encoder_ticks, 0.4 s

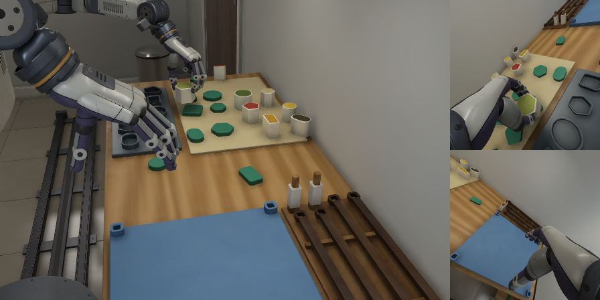R joints 54 116 -37 131 -81 61 -154, 371 -414 273, 0 0 -100, 100 0 0, 96, tips 15 -12 123, 21 106 124, 4 106 125, -13 107 122, -28 104 102. L joints 72 68 -79 107 87 -49 10, 537 253 88, -10 -17 -98, -87 49 0, 43, tips 15 -18 124, 24 -76 125, 7 -77 125, -10 -42 56, -22 -42 51. Torso joints 618. Base. Camera 397 -931 582, 18 84 -51, 98 -21 -1
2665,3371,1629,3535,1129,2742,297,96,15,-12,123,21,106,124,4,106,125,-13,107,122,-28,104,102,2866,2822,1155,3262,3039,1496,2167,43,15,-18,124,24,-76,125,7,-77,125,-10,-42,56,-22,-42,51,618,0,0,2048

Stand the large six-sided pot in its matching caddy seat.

2665,3370,1629,3535,1129,2742,297,96,15,-12,123,21,106,124,4,106,125,-13,107,122,-28,104,102,2828,2877,1166,3431,3097,1488,2051,29,19,-59,109,22,-54,120,5,-55,118,-10,-44,55,-21,-41,52,618,0,0,2048
